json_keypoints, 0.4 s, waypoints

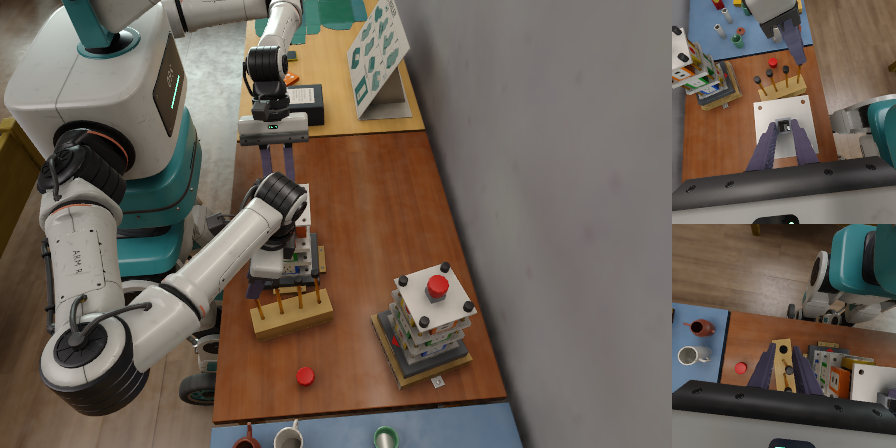R 266 -292 208, -30 4 -95, 3 100 3, 30. L 325 -115 247, 0 -43 -90, -100 1 -1, 27. Base. Camera 391 -721 931, 5 61 -79, 100 -9 -1
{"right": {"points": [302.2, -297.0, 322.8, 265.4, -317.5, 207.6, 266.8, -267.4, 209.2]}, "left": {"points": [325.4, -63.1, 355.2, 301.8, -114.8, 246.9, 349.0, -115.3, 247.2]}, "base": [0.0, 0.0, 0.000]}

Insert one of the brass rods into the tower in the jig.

{"right": {"points": [302.3, -296.8, 322.9, 265.7, -317.3, 207.7, 267.1, -267.2, 209.3]}, "left": {"points": [319.6, -62.4, 340.6, 299.3, -114.1, 232.5, 338.6, -114.6, 232.5]}, "base": [0.1, 0.0, 0.000]}
